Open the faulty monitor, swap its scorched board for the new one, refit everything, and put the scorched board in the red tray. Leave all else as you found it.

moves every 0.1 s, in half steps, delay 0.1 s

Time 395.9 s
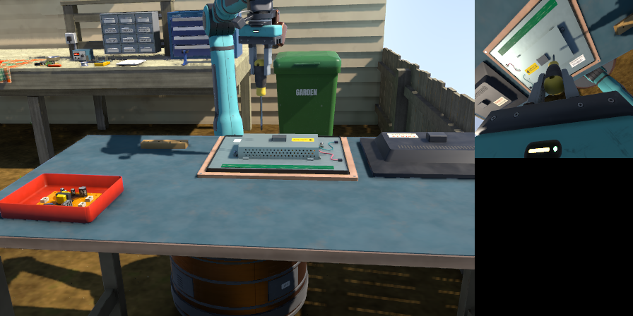C519 R520549567499600500408499538031

R668498515499402498500
R662502515500404498500
R651508513500412498500
R616530511500432498500
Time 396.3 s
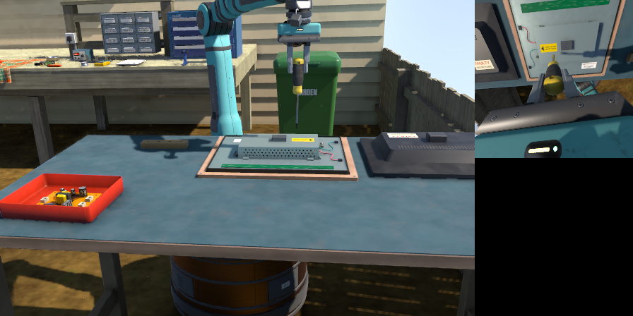C519 R546549569499600499401499486031

R576550507500456500500
R540556506500476500500
R516548504
R506528502
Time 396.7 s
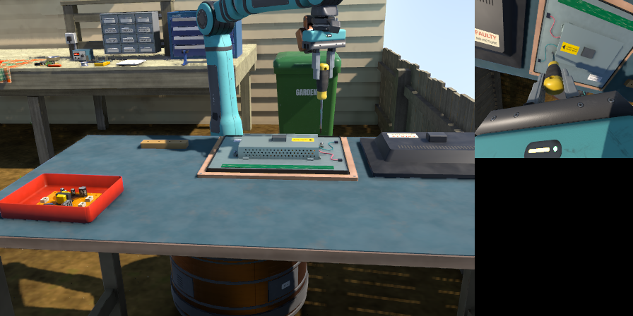C519 R559556570499600499407499462031

hold
hold
hold
hold
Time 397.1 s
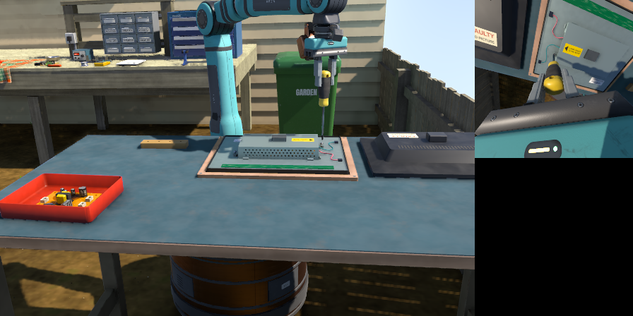C519 R559559570499600499408499461031

hold
hold
R495498502
hold
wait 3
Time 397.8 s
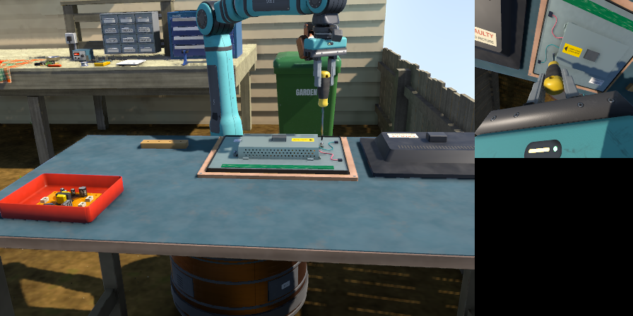C519 R559559570499600499408499461031

R498502504
R497508503
R497512503502500501500
R497512501
R499510502
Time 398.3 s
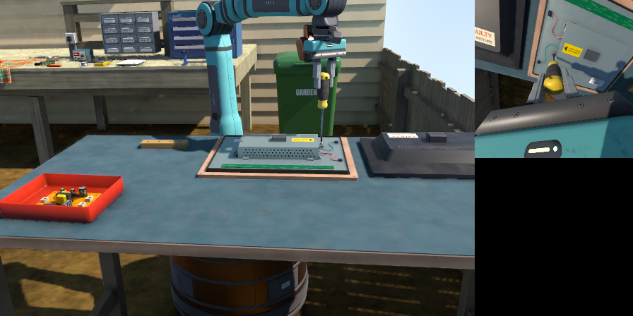C519 R558561570499600500408499461031

R499508502500508500500
R497506503500546500500
R497504503500590500500
R497504503500626500500
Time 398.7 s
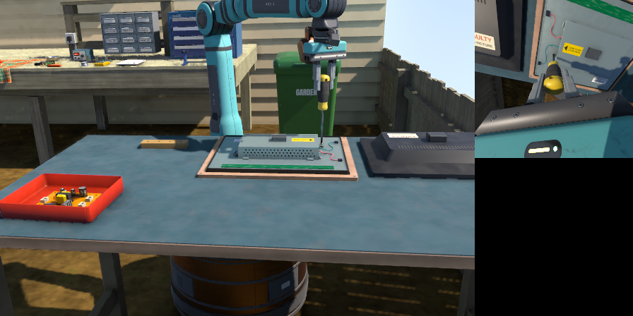C519 R558562570500600500402500479031

R498504502500644500500
R498504502500650500500
R496504503500654500500
R497504503500654500500
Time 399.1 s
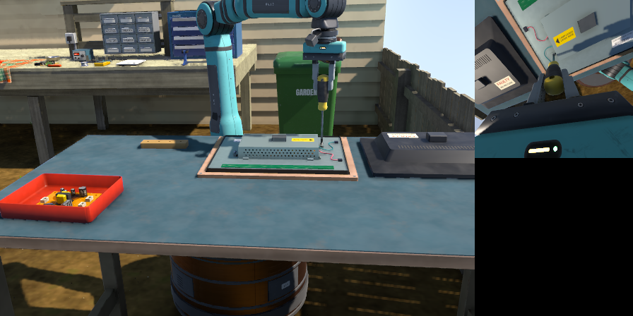C519 R558562570500600500417499555031

R498504504500654500500
R499504504500652500500
R498504503500652500500
R499504504500654500500
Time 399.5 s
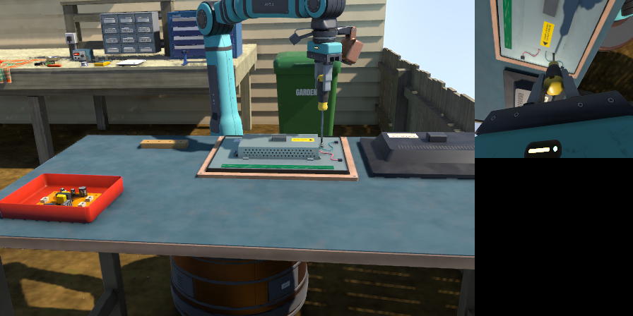C519 R558562571500600501485499599031

R499504504498654500500
R500504504498654500500
R499504504498654501500
R500504504498654501500
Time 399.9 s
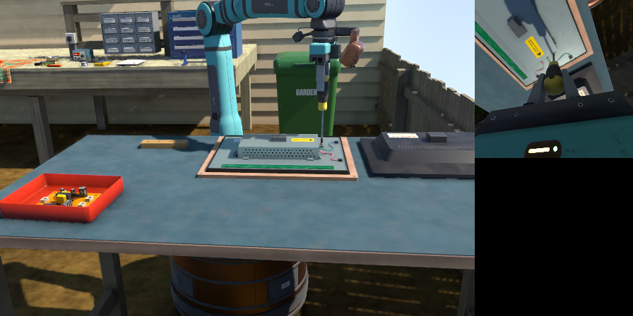C519 R558562571501600500563499578031

R500504503498654501500
R502504501499652502500
R502504501499652502500
R502504501499652502500
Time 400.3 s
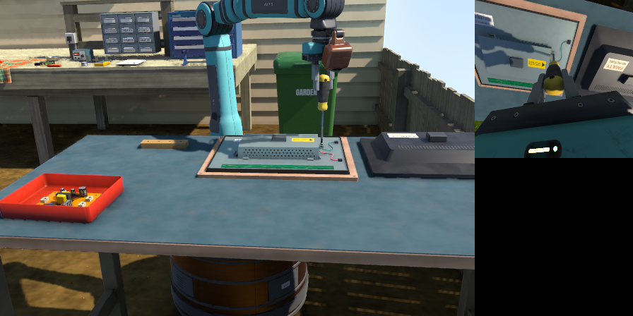C519 R558562571501600500600499506031

R500504500500654502500
R500504500500654502500
R500504500501654502500
R500504500499654503500
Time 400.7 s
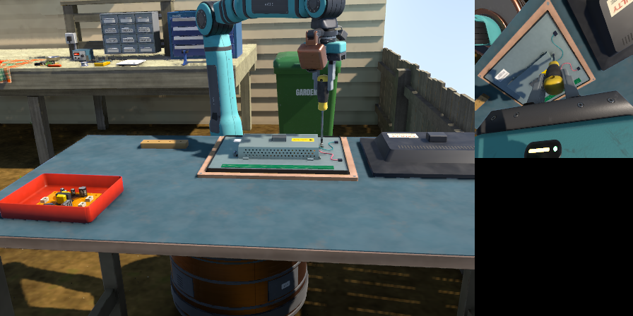C519 R559562571501600500571499430031

R499504501499652501500
R499504502499652502500
R498504499499652502500
R498504500502654502500
